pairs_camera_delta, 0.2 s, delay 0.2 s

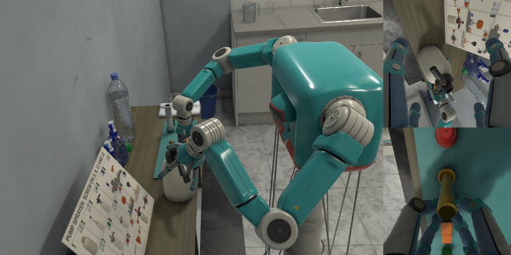R -22 85 1661, 7 85 52, -67 -34 66, 12, tips 0 -12 123, 12 0 122, 0 13 123, -13 0 123. L -33 121 1118, -35 49 80, -79 30 -53, 126, tips 0 72 123, 72 0 124, 0 -73 124, -73 0 123. Base. Camera 981, -8 -84 -53

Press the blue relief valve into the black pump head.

R: position x=-4 y=-30 z=-23 rotation rx=-0.1 ry=-1.2 rz=-0.8 grip=-12 thumb thumb_x=+0 thumb_y=+8 thumb_z=-4 index index_x=-10 index_y=+0 index_z=-5 middle middle_x=+0 middle_y=-12 middle_z=-6 ring ring_x=+12 ring_y=+0 ring_z=-6 | L: position x=+0 y=+0 z=+0 thumb thumb_x=+0 thumb_y=+1 thumb_z=+0 index index_x=-1 index_y=+0 index_z=+0 middle middle_x=+0 middle_y=+0 middle_z=+0 ring ring_x=+0 ring_y=+0 ring_z=+0 | base forward=+0 left=+0 turn_left=+0.0
